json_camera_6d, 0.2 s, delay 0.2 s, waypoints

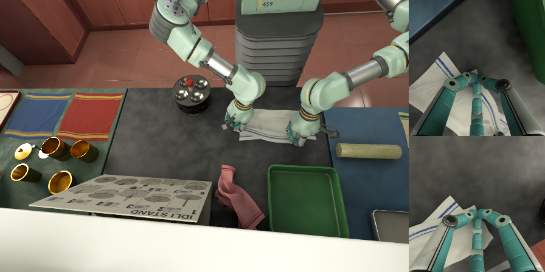R 124 -43 829, -3 42 91, -35 -85 39, 2, tips 0 -8 148, 8 5 149, -8 6 148. L 336 17 772, 9 56 82, -17 82 -54, 0, tips 0 7 148, 7 -2 147, -9 -5 147. Base. Camera 751, -12 -44 -89
{"right": {"position": [0.124, -0.043, 0.829], "rotation": [-0.938, 0.304, -0.169, -0.347, -0.854, 0.389], "gripper": 0.002, "thumb": [0.000, -0.008, 0.148], "index": [0.008, 0.005, 0.149], "middle": [-0.008, 0.006, 0.148]}, "left": {"position": [0.336, 0.017, 0.772], "rotation": [0.981, 0.087, -0.172, -0.168, 0.825, -0.540], "gripper": 0.000, "thumb": [0.000, 0.007, 0.148], "index": [0.007, -0.002, 0.147], "middle": [-0.009, -0.005, 0.147]}, "base": [0.000, 0.000, 0.000]}

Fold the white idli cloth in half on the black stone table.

{"right": {"position": [0.125, -0.044, 0.832], "rotation": [-0.938, 0.303, -0.167, -0.344, -0.856, 0.386], "gripper": 0.028, "thumb": [0.000, 0.017, 0.132], "index": [-0.023, -0.013, 0.123], "middle": [0.021, -0.012, 0.124]}, "left": {"position": [0.334, 0.016, 0.775], "rotation": [0.981, 0.088, -0.172, -0.168, 0.827, -0.536], "gripper": 0.002, "thumb": [0.000, -0.010, 0.139], "index": [-0.012, 0.007, 0.135], "middle": [0.009, 0.006, 0.136]}, "base": [0.000, 0.000, 0.000]}
